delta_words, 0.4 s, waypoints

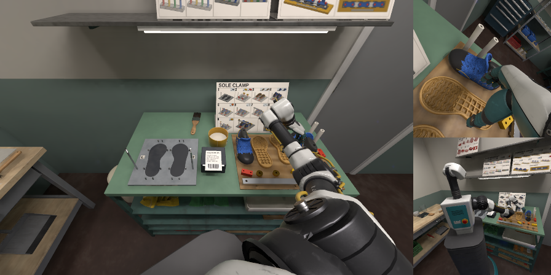R 425 570 555, 0 100 0, 100 0 0, 83, tips 15 -1 126, 21 96 126, 4 99 125, -12 98 122, -28 98 106. Base. Head -30 45. Camera 670, 0 71 70, 100 0 0

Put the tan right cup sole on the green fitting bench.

R right 1 down 18 close 12t500497499i500501499m500499500r500500500l500501500 B500500500 E501500
